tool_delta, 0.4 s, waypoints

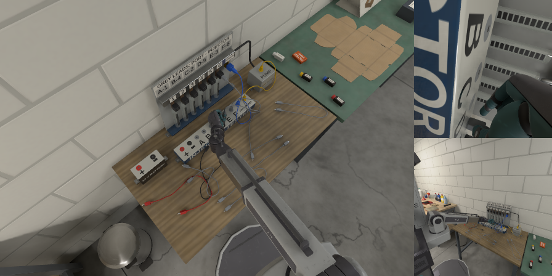R 63 1104 648, 61 45 66, -73 -3 69, 0, tips 14 40 121, 15 73 123, 6 33 71, -8 29 65, -17 31 57. Base. Camera 1949, -2 90 43, 100 2 0

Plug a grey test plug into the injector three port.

R494477460495514490513t501487500i500500500m500502513r499501510l499501511 B500500500
